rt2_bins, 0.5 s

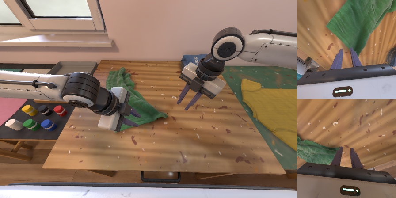R 427 -148 929, 3 15 -99, -68 -72 -13, 31. L 363 56 898, 21 -35 -91, 94 -18 29, 30. Base. Camera 146 1 1303, 63 1 -77, 1 -100 0

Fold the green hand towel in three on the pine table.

0 129 153 119 124 144 60 193 126 159 129 149 157 170 196 128 128 128
